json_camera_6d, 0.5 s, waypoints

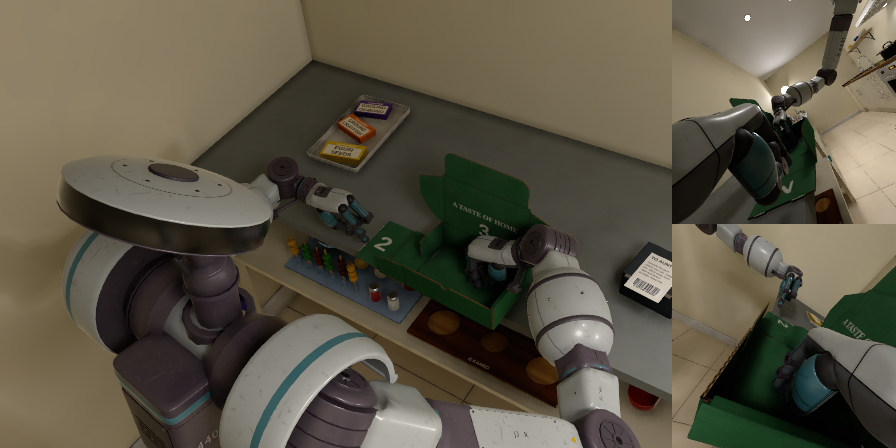R 331 127 1693, 2 60 80, -70 -57 44, 0, tips 15 52 148, 34 59 153, 4 68 154. L 68 28 1791, 68 71 21, -51 24 83, 0, tips 29 -55 100, 26 -57 153, 8 -55 93. Base. Camera 2215, -15 -69 -71
{"right": {"position": [0.331, 0.127, 1.693], "rotation": [-0.718, 0.567, -0.403, -0.696, -0.569, 0.439], "gripper": 0.000, "thumb": [0.015, 0.052, 0.148], "index": [0.034, 0.059, 0.153], "middle": [0.004, 0.068, 0.154]}, "left": {"position": [0.068, 0.028, 1.791], "rotation": [-0.534, 0.664, -0.523, -0.506, 0.245, 0.827], "gripper": 0.000, "thumb": [0.029, -0.055, 0.100], "index": [0.026, -0.057, 0.153], "middle": [0.008, -0.055, 0.093]}, "base": [0.000, 0.000, 0.000]}

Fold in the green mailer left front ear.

{"right": {"position": [0.332, 0.135, 1.700], "rotation": [-0.720, 0.563, -0.406, -0.694, -0.564, 0.448], "gripper": 0.000, "thumb": [0.022, 0.077, 0.140], "index": [0.032, 0.048, 0.149], "middle": [0.005, 0.059, 0.151]}, "left": {"position": [0.065, 0.046, 1.782], "rotation": [-0.548, 0.663, -0.510, -0.488, 0.243, 0.839], "gripper": 0.000, "thumb": [0.029, -0.055, 0.099], "index": [0.026, -0.057, 0.152], "middle": [0.008, -0.054, 0.093]}, "base": [0.000, 0.000, 0.000]}
